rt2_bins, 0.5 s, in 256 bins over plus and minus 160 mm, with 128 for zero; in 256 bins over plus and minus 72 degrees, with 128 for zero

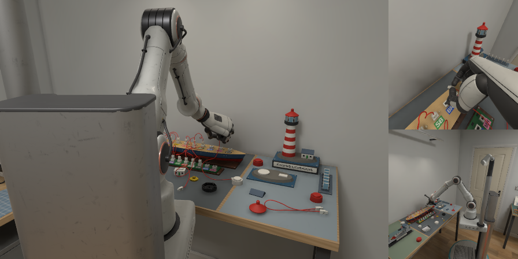R 754 -165 112, 54 5 -84, 10 -99 1, 0, tips 25 52 155, 26 79 157, 9 63 94, -14 59 84, -31 57 76. Base. Camera -491 -192 534, 95 11 -29, 11 -99 -2

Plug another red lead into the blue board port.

0 131 128 110 128 133 126 255 128 128 128 128 128 128 128 128 127 128 128 127 127 129 127 128 128 128
